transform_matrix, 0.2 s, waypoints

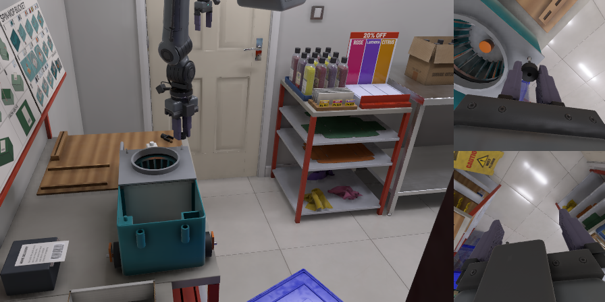R 502 -328 388, 0 0 -100, 0 -100 0, 94. L 69 494 233, 0 0 -100, -33 -94 0, 26. Base. Camera -586 1430 795, 41 -78 -48, -88 -48 4
right matrix: 1.000 -0.001 -0.001 0.502 -0.001 -1.000 0.000 -0.328 -0.001 0.000 -1.000 0.388; gripper: 0.094
left matrix: 0.944 -0.329 0.004 0.069 -0.329 -0.944 -0.002 0.494 0.005 0.001 -1.000 0.233; gripper: 0.026
base: 0.000 0.000 0.000

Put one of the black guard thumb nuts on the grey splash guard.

right matrix: 1.000 -0.001 -0.001 0.502 -0.001 -1.000 0.000 -0.329 -0.001 0.000 -1.000 0.389
left matrix: 0.944 -0.329 0.005 0.070 -0.329 -0.944 -0.002 0.493 0.005 0.001 -1.000 0.214; gripper: 0.015
